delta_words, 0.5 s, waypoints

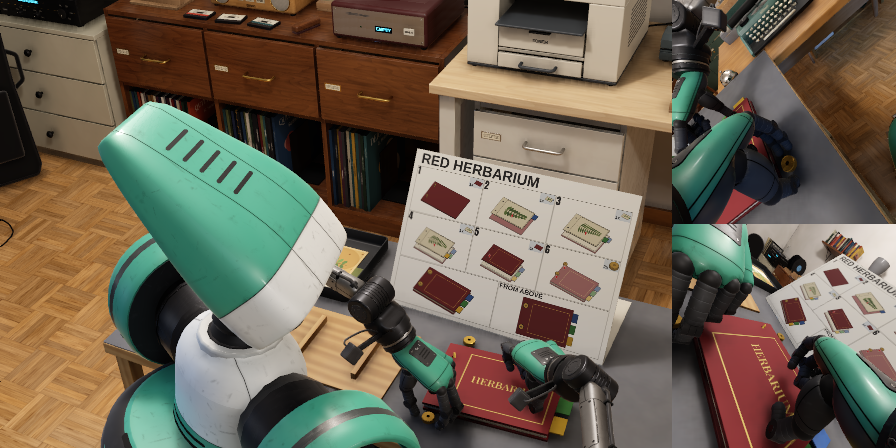R 231 1105 1119, -12 94 32, -34 -34 88, 29, tips 16 16 107, 16 78 108, 6 44 75, -10 40 66, -22 39 60. L 77 1116 1075, 0 100 -1, -86 0 51, 32, tips 14 -23 124, 23 -71 125, 6 -70 125, -10 -40 66, -21 -39 60. Base. Camera 1131, -4 56 83, 100 7 0

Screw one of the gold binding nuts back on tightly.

R down 5 near 1 tipaway 0 close 1t500500500i500499499m500500500r500500500l500500500 L down 1 away 1 tipaway 0 close 32t502476494i499516497m499516496r500500497l501500497 B500500500
